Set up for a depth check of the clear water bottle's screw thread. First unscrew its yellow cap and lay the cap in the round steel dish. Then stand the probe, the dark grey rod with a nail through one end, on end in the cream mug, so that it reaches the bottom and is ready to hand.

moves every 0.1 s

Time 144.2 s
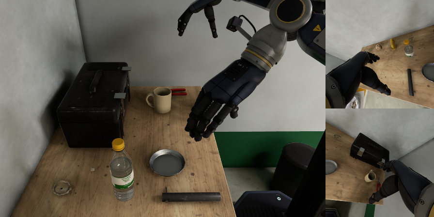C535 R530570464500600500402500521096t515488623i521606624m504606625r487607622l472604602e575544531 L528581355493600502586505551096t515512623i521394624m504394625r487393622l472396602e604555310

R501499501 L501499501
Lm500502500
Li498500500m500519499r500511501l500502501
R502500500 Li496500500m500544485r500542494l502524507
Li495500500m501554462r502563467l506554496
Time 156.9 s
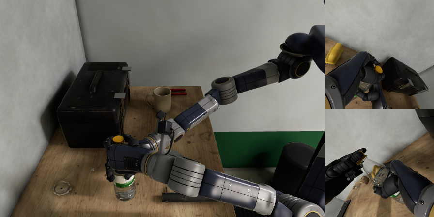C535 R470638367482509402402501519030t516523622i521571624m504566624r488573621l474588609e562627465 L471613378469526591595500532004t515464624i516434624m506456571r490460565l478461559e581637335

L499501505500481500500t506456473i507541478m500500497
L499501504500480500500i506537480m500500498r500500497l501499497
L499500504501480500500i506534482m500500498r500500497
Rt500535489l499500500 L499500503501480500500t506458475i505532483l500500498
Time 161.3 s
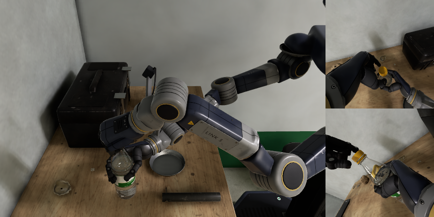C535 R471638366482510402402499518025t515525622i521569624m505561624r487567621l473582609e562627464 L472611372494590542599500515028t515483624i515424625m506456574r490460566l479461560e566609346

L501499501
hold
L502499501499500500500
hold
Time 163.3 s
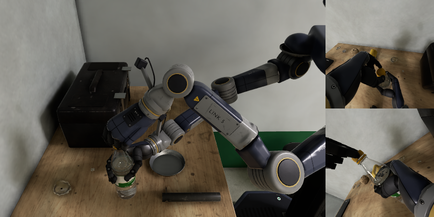C535 R471638366482510402402499518025t515525622i520569623m505561623r487567621l473581609e562627464 L471611374472590532575500566012t514472624i517433625m506456569r490460561l479460555e565610347

L503499503500472500500m500500497r500500497l500500498
L503499503500472499500t506464484m500500497r500499497l500500498
L503499503500472499500e491485525
L502499503500472500500t507464484i506536483m500500497l500499498
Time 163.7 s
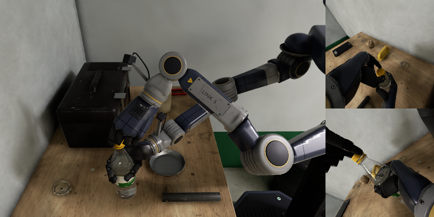C535 R471638366482510402402499518025t515525622i520569623m505561623r487567621l473581609e562627464 L471611374461590517541500591013t514472624i516433625m506456566r490459558l479460553e562606356

L503499504500472500500
L503499504500472499500m500499498r500499499l500499498
L502499504500473499500
L502499504500477500500
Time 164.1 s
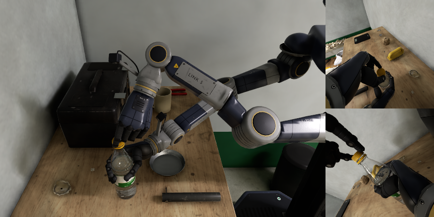C535 R471638366482510402402499518025t515525622i520569623m505561623r487567621l473581609e562627464 L471611374457590500501501600013t515473624i516433625m506455563r490458557l478459551e559599371

L503499504501482500500r499499499
L503499502501490500500
Rt506532490i500481496m500497499r501493498l500498500
hold
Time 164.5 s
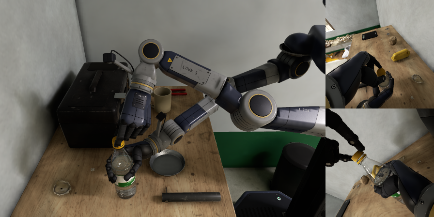C535 R470638366482510402402499518025t516525622i521569624m505561623r488567621l473580608e562627464 L471611374457590494487500599013t515473624i516434625m506455563r490458556l478459551e560593382

hold
Lt504471489i504528489
Ri499480495l500497500 Lt501490498i501510498
Lt500501500i500499500
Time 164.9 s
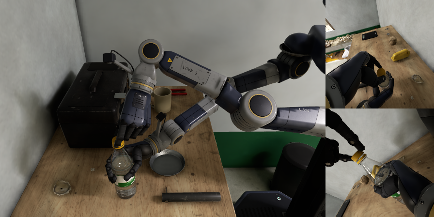C535 R470638366482510402402499518025t516525622i521569624m505561623r488567621l473580608e562627464 L471611374457590494488500599015t515474624i516433625m506455563r490458556l478459551e560593382

Lt500502500i500498500
Lt500503500i500497500
Lt500503500i500497500
Lt500505500i500495500m500501505r500500503l500500503
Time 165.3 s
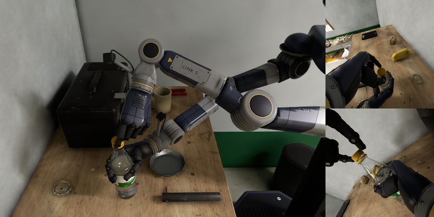C535 R470638366482510402402499518025t516525622i520569623m505561623r488567621l473579608e562627464 L471611375458590495488500599020t515477624i516428625m506455563r490458556l478459551e560593382

Li499497500m500502507r500501504l500501503
Lt500502500i499499500m500501507r500502507l501502506
Lm500500506r500500504l500501504
L503500500500501500500r500500503
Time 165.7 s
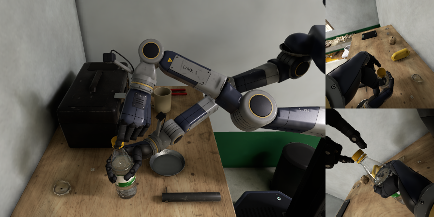C535 R470638366482510402402499518025t516525622i520569623m505561623r488567621l473579608e562627464 L471611375458590495488500599024t515480624i515426625m506457572r490459563l478460557e560593382

Rt503532490i500481496 L503500500500507500500r500500502l500500502
L502499499500514500500r500500502
L502499498500521500500m500500501r500500502e500516463
L502499498500526500500l501500501
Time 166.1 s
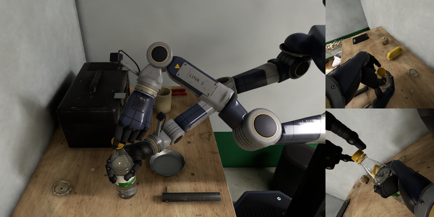C535 R471638366482510402402500518025t516525622i521570624m505561623r488567621l473579608e562627464 L471611374458591505513500599024t515480624i515426625m506457574r490459565l478460559e559599370

L502500498500528500500r500501501
L501499499500528500500
L501499499500528500500
L501499499500528500500
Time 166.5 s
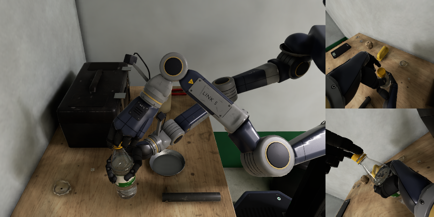C535 R471638366482510402402500518025t516525622i521570624m505561623r488567621l473579608e562627464 L471611374465591522554500584024t515480624i515426625m506457574r490460566l479460559e562607355

L500499499500528500500
L500499500500528500500e507507484
L500499500500528500500
L500499500501528500500
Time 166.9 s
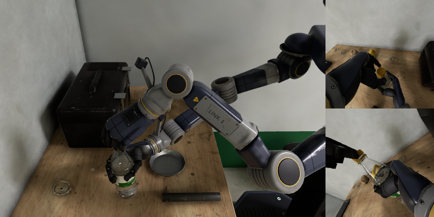C535 R471638366482510402402500518025t516525622i521570624m504561623r488567621l473579608e562627464 L471611374478591535584500554024t515480624i515426625m506457574r490460566l479460559e565610347

L499499500501528501500
L499499500500527501500
L500499500499523500500
L501499501500518501500
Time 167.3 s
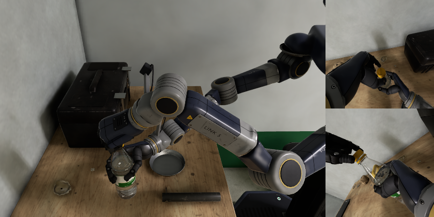C535 R471638366482510402402500518025t516525622i521570624m504561623r488567621l473579608e562627464 L471611374492591542598500519024t515480624i515426625m506457574r490460566l479460559e566609347

L501498502500510501500
L501499501
Ri499480495m500498500r500493497l501498500
hold
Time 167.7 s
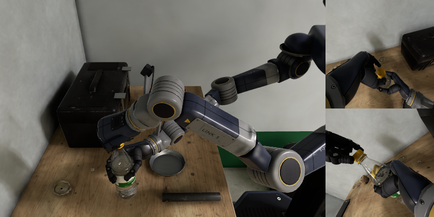C535 R471638366482510402402500518025t516525622i521569624m504562624r488566620l473579608e562627464 L471611374494591542599500514024t515480624i515426625m506457574r490460566l479460559e565608348

hold
L502499501
L502499501
hold
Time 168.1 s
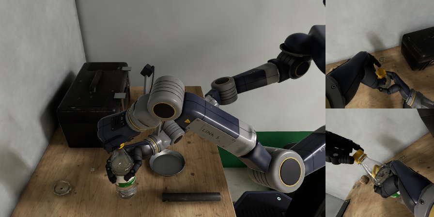C535 R471638366482510402402500518025t516525622i520569623m504562624r488566620l473579608e562627464 L471611374494591542599500514024t515480624i515426625m506457574r490460566l479460559e565608348

hold
Lt500495500i500505500
L502500501500500499500
Lt500495500i500505500
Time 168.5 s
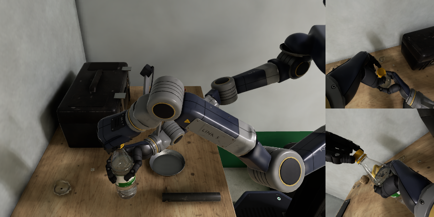C535 R471638366482510402402500518025t516525622i520569623m504562624r488566620l473579608e562627464 L471611374495591542599499514018t515476624i515430626m506457574r490460566l479460559e565608348

Lt500496500
Lt500496500i500501500
L502499501500499500500t500499500i500503500
L502499501500493501500t501486496i502517495m500500499r500500499l500500499
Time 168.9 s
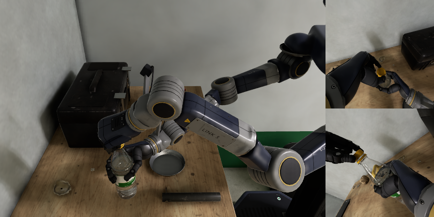C535 R471638366482510402402500518025t516525622i520569623m504562624r488566620l473579608e562627464 L471611374494591542599499516015t515474625i515430626m506457574r490460566l479460559e565608348

Rm500497499l500498501 L502499501500485500500t503473490i505531489m500500497r500500497l500500497e502504496
L503499502499478500500t505463484i507538482
L504498502499474500500m500500497r500500497l501499498
Ri500481496l500499500 L504498502500473500500i504537482m500500497r500500497l501499498
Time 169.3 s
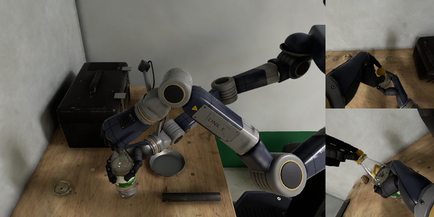C535 R471638366482510402402499518025t516525622i520569623m504562624r487566620l473580609e562627464 L471611374480591537588500548012t514472624i516433625m507457570r490460562l479460556e566610346

L503498503500472500500m500500497l501499498
L503498503500472500500m500500497r500500497l500500498
L503498503500472500500e493489515
L503498503500472500500t507464484m500500497r500499497l500500498
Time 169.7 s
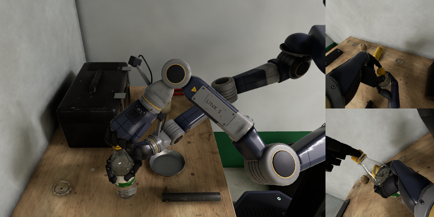C535 R471638366482510402402499518025t516525622i521569624m504562624r488567620l473580609e562627464 L471611374466591525559500581012t514472624i516433625m507457567r490460559l479460554e564608351

L503498503499472500500
L503498503499472500500
L503497504500472500500m500499498r500499498l500499498
L503498504500472500500
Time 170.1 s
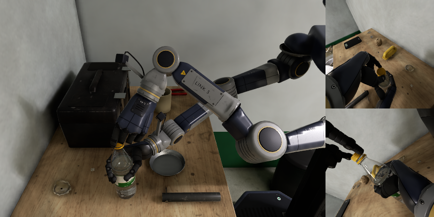C535 R470638366482510402402499518025t515525622i521569624m504562624r488567620l473580609e562627464 L471611374459591509520500598012t515472624i516433625m507456564r490459557l478459551e560603363

L502498504500473500500
L502497503500477500500m500499499r500498499
L503497503500482500500
L504498502499490500500
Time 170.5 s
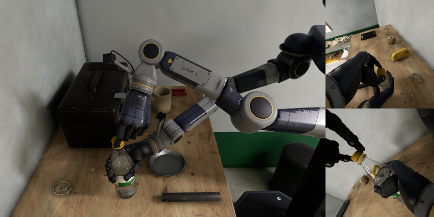C535 R470638366482510402402499518025t515525622i521569624m504562624r488567620l473580609e562627464 L471611375458591495488500599013t515472624i516433625m507455563r490457555l478458551e559594380

hold
hold
hold
Lt505472489i504529489
